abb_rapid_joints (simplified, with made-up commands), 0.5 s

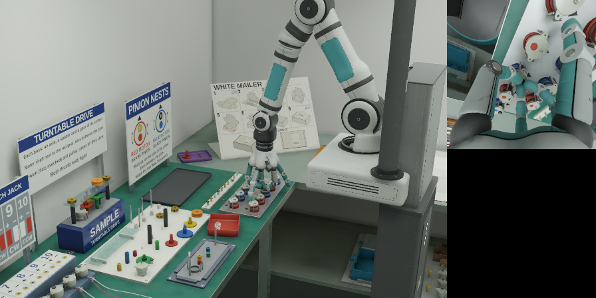R joints 1 24 140 1 16 19, 390 -6 36, 0 0 -100, 93 -36 0, 7, tips 0 -10 131, 94 -31 143, 7 10 132, -7 9 132, -95 -31 143. Torso joints 670. Camera -348 1736 885, 43 -83 -35, -89 -46 0
MoveAbsJ [1.3,23.7,140.0,0.7,16.1,19.0], v10, fine, tool0;
g_MoveTo 6.8;
Set_thumb [0.0,-10.3,131.4];
Set_index [94.1,-30.8,142.9];
Set_middle [7.4,10.0,131.9];
Set_ring [-7.4,8.8,132.3];
Set_little [-94.9,-30.7,142.7];
Set_torso [670.4];

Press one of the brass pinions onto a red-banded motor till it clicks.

MoveAbsJ [1.3,21.5,139.1,0.4,19.4,16.8], v40, fine, tool0;
g_MoveTo 14.9;
Set_thumb [0.0,-15.6,131.9];
Set_index [109.9,-36.0,131.6];
Set_middle [9.3,12.5,132.8];
Set_ring [-9.3,12.2,132.2];
Set_little [-107.2,-34.7,134.3];
